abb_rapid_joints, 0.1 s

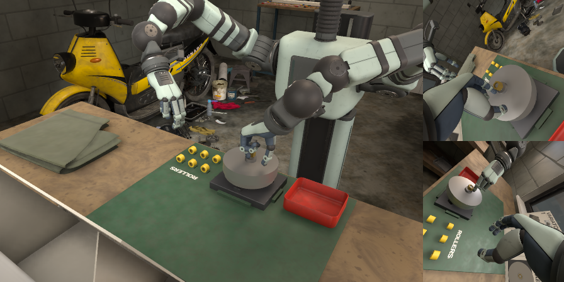R joints 134 33 47 76 36 -49 -89, 575 -178 165, 0 -1 -100, 42 91 -1, 42, tips 13 12 104, 20 66 105, 5 67 105, -9 34 55. L joints 125 18 51 78 22 -54 -97, 525 28 108, 0 0 -100, 15 99 0, 19, tips 12 -18 104, 11 -62 106, 5 -37 62, -9 -34 55. Torso joints 631. Base. Camera 1122 312 519, -72 -49 -49, -57 82 1
T_ROB_R: MoveAbsJ [134.0,33.0,46.9,76.0,35.6,-49.1,-89.0], vmax, fine, tool0;
T_ROB_R: g_MoveTo 41.7;
T_ROB_R: Set_thumb [12.7,12.1,104.2];
T_ROB_R: Set_index [19.6,66.3,105.0];
T_ROB_R: Set_middle [5.3,66.5,104.8];
T_ROB_R: Set_ring [-8.6,33.5,55.2];
T_ROB_L: MoveAbsJ [125.0,18.3,51.1,78.3,21.9,-54.3,-96.9], vmax, fine, tool0;
T_ROB_L: g_MoveTo 18.8;
T_ROB_L: Set_thumb [12.3,-18.2,104.2];
T_ROB_L: Set_index [11.4,-62.5,105.8];
T_ROB_L: Set_middle [5.4,-36.7,62.1];
T_ROB_L: Set_ring [-8.6,-34.0,55.4];
Set_torso [630.5];
Set_base [0.0,0.0,0.0];

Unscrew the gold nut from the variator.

T_ROB_R: MoveAbsJ [134.3,33.2,47.0,76.5,35.7,-48.9,-88.9], vmax, fine, tool0;
T_ROB_R: g_MoveTo 41.6;
T_ROB_R: Set_thumb [12.8,12.0,104.2];
T_ROB_R: Set_index [19.5,66.4,105.0];
T_ROB_R: Set_middle [5.3,66.6,104.8];
T_ROB_R: Set_ring [-8.6,33.5,55.1];
T_ROB_L: MoveAbsJ [126.6,20.8,51.2,82.9,22.2,-52.6,-96.6], vmax, fine, tool0;
T_ROB_L: g_MoveTo 18.0;
T_ROB_L: Set_thumb [13.1,-18.7,104.1];
T_ROB_L: Set_index [11.7,-59.9,105.8];
T_ROB_L: Set_middle [5.3,-36.7,62.3];
T_ROB_L: Set_ring [-8.6,-34.0,54.8];
Set_base [-0.1,0.2,0.0];
